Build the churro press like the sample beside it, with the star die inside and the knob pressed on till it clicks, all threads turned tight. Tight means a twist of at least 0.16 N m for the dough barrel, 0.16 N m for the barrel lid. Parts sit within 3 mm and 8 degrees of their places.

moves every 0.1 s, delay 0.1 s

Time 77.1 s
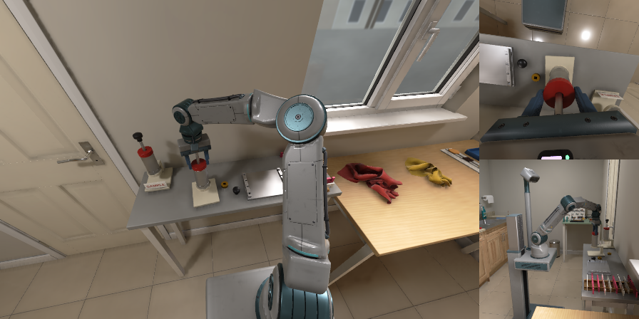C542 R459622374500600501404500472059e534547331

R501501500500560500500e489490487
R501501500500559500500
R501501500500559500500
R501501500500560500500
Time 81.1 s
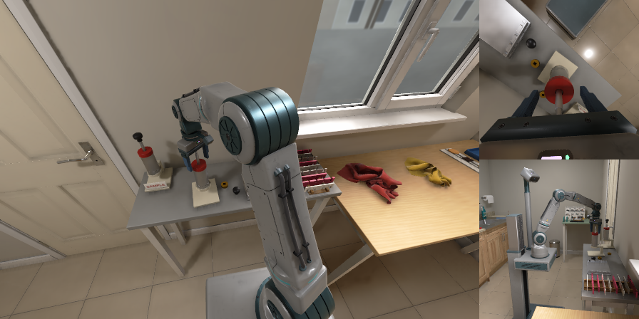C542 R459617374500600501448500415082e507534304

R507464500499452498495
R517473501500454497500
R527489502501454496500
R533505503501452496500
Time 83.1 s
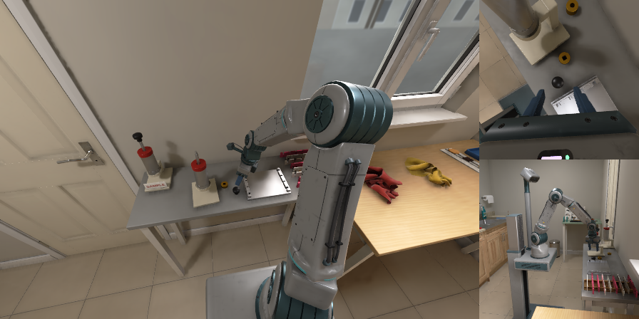C542 R500649378471596506520500598056e544536313

R501509499500488501500
R500506500500493501500
hold
R500501499500499500500
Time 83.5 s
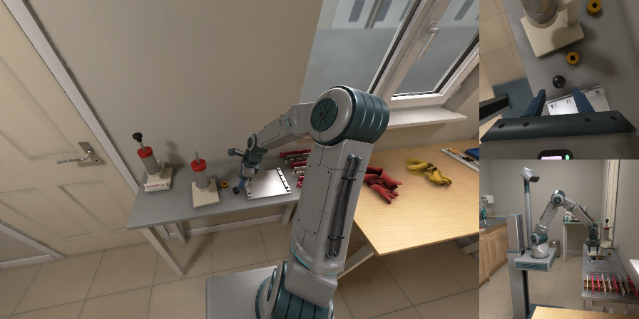C542 R501652378469595501505500600054e547539317

hold
hold
hold
hold
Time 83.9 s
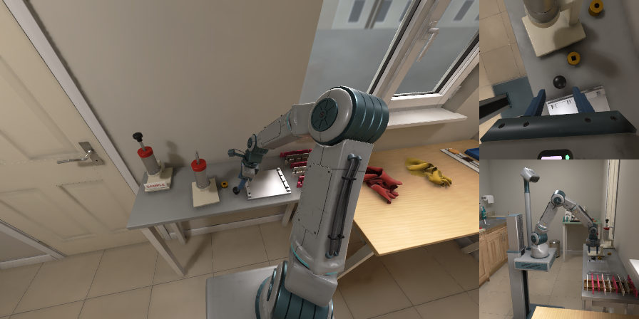C542 R501653377469595501504500600054e547538317

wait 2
R499504501
R497510501
R493521501
R491528501
R490530500
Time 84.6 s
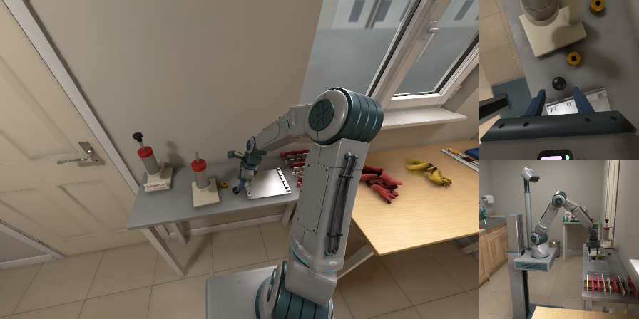C542 R499657378469595501504500600054e547540320

R492527500
R494520500
R496513500
R498506500
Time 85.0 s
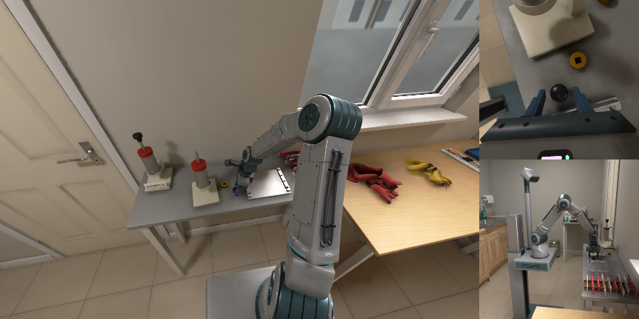C542 R496668378469595501504500600054e546546327

hold
hold
R500500500500500500460
R500500500500500500460
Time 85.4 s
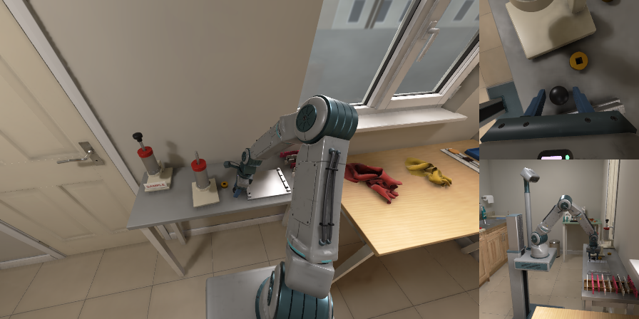C542 R495669378469595501504500600052e545547329

R500500500500500500460
R500500500500500500490
R500500500500500500490
R500500500500500500490
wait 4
R500494500
R500486500500501500500
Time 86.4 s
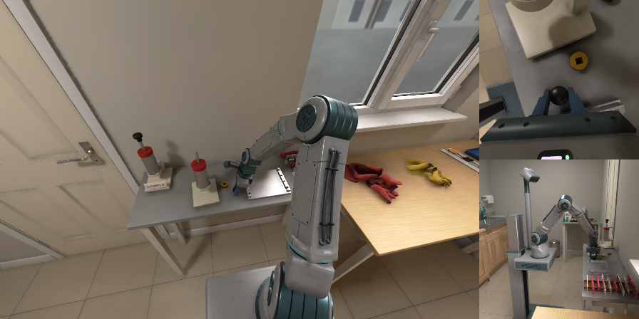C542 R495669378469595501504500600034e545547329

R499472500501506500500
R499461500500511500500
R496451501500514500500
R494446501500516500500
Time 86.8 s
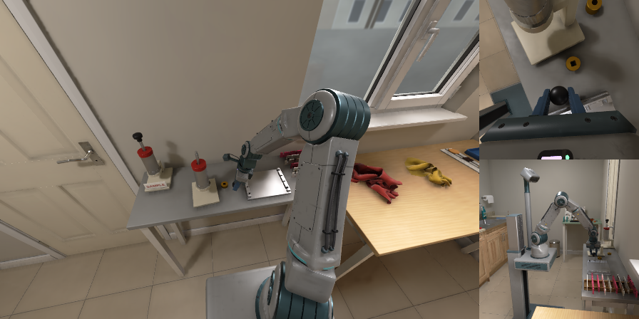C542 R495657378470595505515500599034e544541321

R490444500500517500500
R487444499500517500500
R484446499499517500500
R481447500499517500500
